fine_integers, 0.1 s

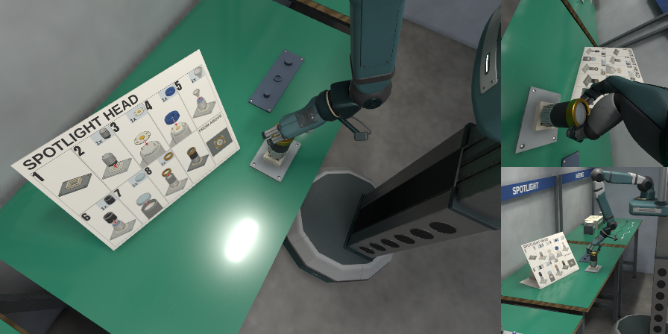R 390 148 132, 28 -22 -93, 64 77 1, 62, tips 15 8 124, 24 85 126, 6 85 125. Camera 345 534 757, 11 -39 -92, -89 -45 8
38994,14839,13219,9515,26220,-1641,6213,1543,806,12436,2366,8525,12577,635,8513,12524

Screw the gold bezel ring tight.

38741,14909,13073,5211,24412,-1698,6207,1537,840,12435,2363,8543,12577,633,8530,12527
